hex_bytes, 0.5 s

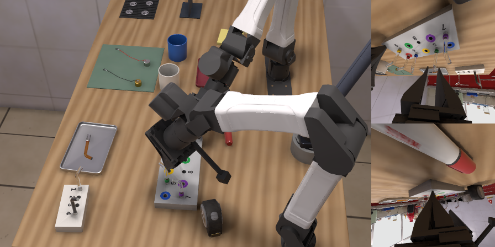R 24 997 942, -48 68 -56, 76 0 -65, 0. L -44 931 789, -43 82 38, -66 0 -75, 22. Camera 1832, -1 71 70, 100 1 0

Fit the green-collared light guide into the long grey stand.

800800800800800800FFF85C8359DB7EA80C7E4B43
